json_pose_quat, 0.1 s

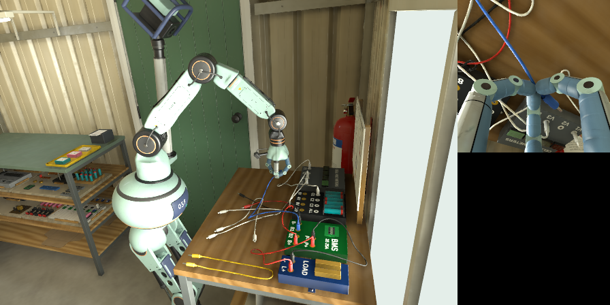R 490 131 93, -2 1 -100, -3 100 1, 0, tips 0 -5 134, 10 6 133, -6 3 134. Base. Camera 714 -1020 711, -33 86 -39, 94 32 -9
{"arm": {"position": [0.490, 0.131, 0.093], "rotation": [0.008, 0.014, -1.000, -0.005], "gripper": 0.000, "thumb": [0.000, -0.005, 0.134], "index": [0.010, 0.006, 0.133], "middle": [-0.006, 0.003, 0.134]}, "base": [0.000, 0.000, 0.000]}

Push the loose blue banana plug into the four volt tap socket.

{"arm": {"position": [0.493, 0.130, 0.105], "rotation": [0.021, -0.090, -0.995, -0.032], "thumb": [0.000, 0.002, 0.129], "index": [0.003, 0.002, 0.128], "middle": [0.004, -0.003, 0.127]}}
